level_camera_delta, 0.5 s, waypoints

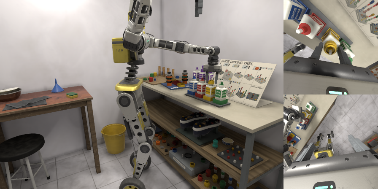R 297 -114 1009, 0 100 0, -17 0 -99, 110. L 474 306 1226, 0 100 0, 81 0 -58, 49. Base. Camera 1231, -1 30 96, 100 4 0

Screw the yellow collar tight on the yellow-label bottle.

L500500500500443500500 B500500500
